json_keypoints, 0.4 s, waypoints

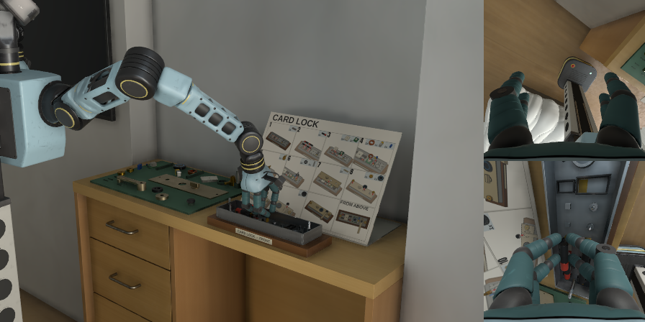R 313 -644 60, 35 -2 -94, -93 13 -35, 5, tips 19 -11 130, 19 10 130, -19 13 131, -19 -14 131. L 299 300 257, 0 0 -100, 39 -92 0, 112, tips 19 66 131, 19 -66 131, -19 -66 131, -19 66 131. Base. Camera -967 -1399 613, 81 52 -27, 54 -84 0
{"right": {"points": [271.7, -641.7, 172.3, 325.1, -645.9, 64.2, 301.5, -642.6, 55.4], "thumb": [18.6, -11.5, 130.2], "index": [18.6, 10.1, 130.1], "middle": [-18.6, 13.1, 131.0], "ring": [-18.6, -13.8, 130.7]}, "left": {"points": [298.6, 300.3, 376.7, 324.4, 239.8, 256.6, 273.3, 361.2, 256.7], "thumb": [18.6, 66.1, 131.0], "index": [18.6, -66.1, 131.0], "middle": [-18.6, -66.1, 131.0], "ring": [-18.6, 66.1, 131.0]}, "base": [0.0, 0.0, 0.000]}

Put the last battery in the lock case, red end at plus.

{"right": {"points": [271.2, -643.1, 162.3, 324.4, -646.4, 54.1, 301.2, -643.3, 45.5], "thumb": [18.6, -11.1, 130.1], "middle": [-18.6, 10.9, 130.2], "ring": [-18.6, -12.3, 129.8]}, "left": {"points": [298.7, 300.3, 376.6, 324.4, 239.7, 256.6, 273.4, 361.1, 256.7]}, "base": [0.0, 0.1, 0.000]}
